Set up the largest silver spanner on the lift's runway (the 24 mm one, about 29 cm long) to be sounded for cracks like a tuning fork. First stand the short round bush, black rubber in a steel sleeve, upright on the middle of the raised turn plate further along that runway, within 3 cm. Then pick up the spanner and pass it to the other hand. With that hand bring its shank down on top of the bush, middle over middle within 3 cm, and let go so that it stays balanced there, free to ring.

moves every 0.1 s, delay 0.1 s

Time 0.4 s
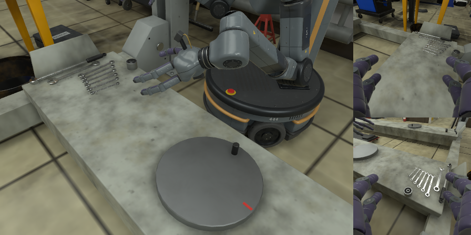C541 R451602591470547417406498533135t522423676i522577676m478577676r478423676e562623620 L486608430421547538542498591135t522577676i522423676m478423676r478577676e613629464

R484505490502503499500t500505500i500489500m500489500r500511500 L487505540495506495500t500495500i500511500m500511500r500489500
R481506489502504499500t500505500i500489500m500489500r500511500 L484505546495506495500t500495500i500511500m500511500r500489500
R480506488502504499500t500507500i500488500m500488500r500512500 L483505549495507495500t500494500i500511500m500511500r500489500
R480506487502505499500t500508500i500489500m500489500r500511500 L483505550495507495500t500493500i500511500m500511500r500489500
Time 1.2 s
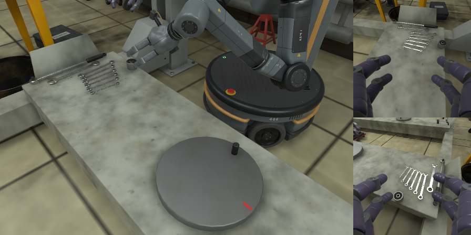C541 R434608581463553424410500543092t522442676i522553676m478553676r478447676e556620619 L472613471438566543559503580092t522559676i522447676m478447676r478553676e606628455

R480506487502504499500t500503500i500488499m500488499r500512499 L484506550495508495500t500502500i500502500m500502500r500498500
R480506487502505499500i500499500m500499500r500501500 L484505550495507495500t500496500i500513499m500513499r500487499
R480506487502505499500t500505500 L483505549495507495500i500501500m500501500r500499500
R480506488502505499500 L483505549495507495500t500496500
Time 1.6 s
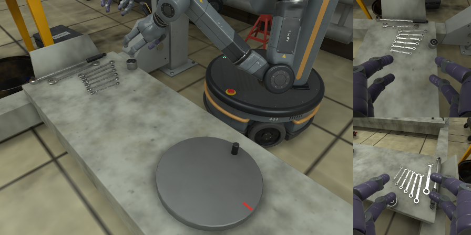C541 R423611575459557428413501550084t522446676i522549676m478549676r478451676e549616616 L464617496450575544569504572077t522552676i522456676m478456676r478544676e586626450

R479506487503504499500 L483506550495507495500t500498499
R479506487503504499500 L483505550495507495500t500499500
R480506488502505499500 L483505550495507494500t500499500
R480506488502505499500 L483505550496507494500
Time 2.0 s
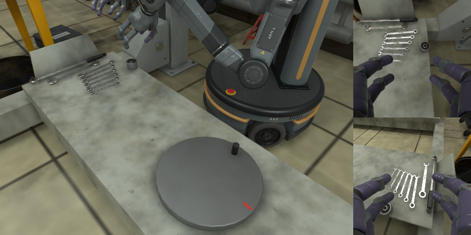C541 R414614569457560433416501555083t522448676i522551676m478551676r478449676e544613612 L457620518462583541577503564080t522550676i522451676m478451676r478549676e566623455

R480505487502504499500 L483505550496508495500
R480506487502504499500 L483505550495508495500
R481506489502505499500 L484505547495507495500
R484505490502504499500 L486504542496505496500
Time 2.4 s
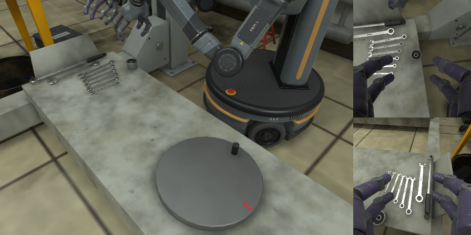C541 R406617564454563437419501559083t522448676i522551676m478551676r478449676e539609609 L450622537473588538583501555079t522550676i522451676m478451676r478549676e551619463

R488503492502503499500 L490503532498504497500
R492501495501502500500 L493502522499503499500
R496501497 L496501512499502500500
hold
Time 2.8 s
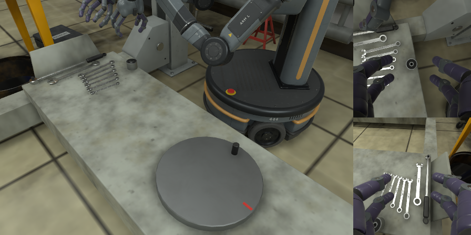C541 R401618562453564440422501562083t522448676i522551676m478551676r478449676e536606606 L446624550479591536586500550079t522550676i522451676m478451676r478549676e541614473

L500499500501500500500
hold
hold
R500502500 L500502500
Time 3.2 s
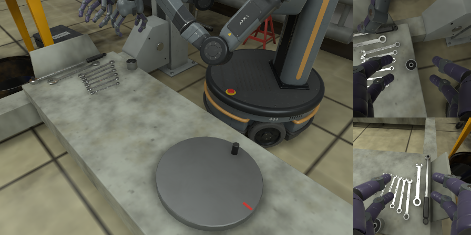C541 R401618561453564440422500562083t522448676i522551676m478551676r478449676e536606606 L446624550479591536586500550079t522550676i522451676m478451676r478549676e540614474

R500507500e500507498 L500508500e501508502
R500515500e500516498 L500515500e501517502
R500522500e500521500 L500522500e501521500
R500526500e501522500 L500525500e502522499
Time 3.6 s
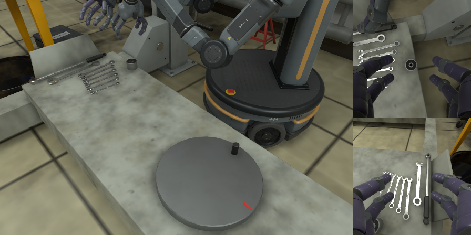C541 R401623561453564440422501562083t522448676i522551676m478551676r478449676e536610606 L446629550479591536586500550080t522550676i522451676m478451676r478549676e541617474

R500524500e501521500 L500524500e502521499
R500521500e500520500 L500521500e501520500
R500518500e500519500 L501519500e500520500
R500518500e500520500 L501518500e500520500
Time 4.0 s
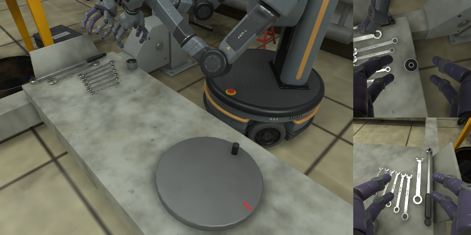C541 R401634561453564440422501562083t522448676i522551676m478551676r478449676e536619606 L446639550479591536586500550080t522550676i522451676m478451676r478549676e541627474

R500518500e500520500 L500519500e499520500
R500519500e500520500 L500520500e500520500
R500519500e500520500 L500519500e500520500
R500517500e499519500 L500517500e499519500
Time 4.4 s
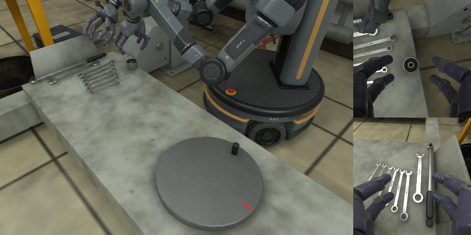C541 R401642561453564440422500562083t522448676i522551676m478551676r478449676e536628606 L446648550479591536586500550080t522550676i522451676m478451676r478549676e541636474

R500511500e499516500 L500511500e498516501
Re499508500
hold
hold
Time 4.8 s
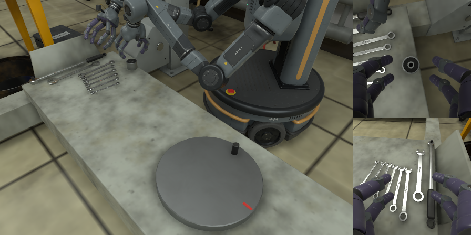C541 R401646561452564440422500562083t522448676i522551676m478551676r478449676e536634606 L446652550479591536586500550080t522550676i522451676m478451676r478549676e541642474

hold
hold
L500504500t500495500i500505500m500505500r500495500
L499508501t500490500
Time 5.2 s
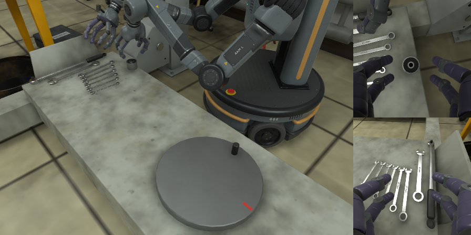C541 R401646561453564440422500562083t522448676i522551676m478551676r478449676e536634606 L446652550479591536586500550078t522549676i522452676m478452676r478548676e541642474

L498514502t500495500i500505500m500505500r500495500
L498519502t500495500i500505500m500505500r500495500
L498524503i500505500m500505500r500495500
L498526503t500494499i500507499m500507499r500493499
